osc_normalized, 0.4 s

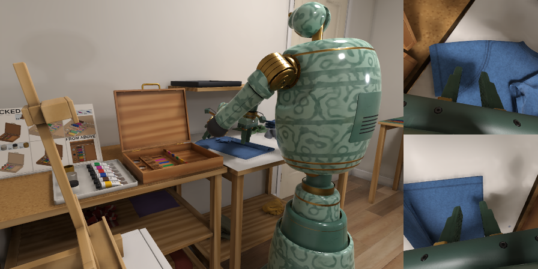R 334 101 88, 14 2 -99, -22 98 -1, 30. L 599 146 61, 61 16 -78, 26 -96 1, 30. Base. Camera -512 951 397, 80 -56 -23, -57 -82 0

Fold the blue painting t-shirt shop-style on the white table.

[-0.003, 0.066, -0.174, -0.069, 0.047, -0.116, 0.46, 0.002, 0.180, -0.080, -0.051, 0.019, 0.357, 0.46, 0.000, 0.000, 0.000]
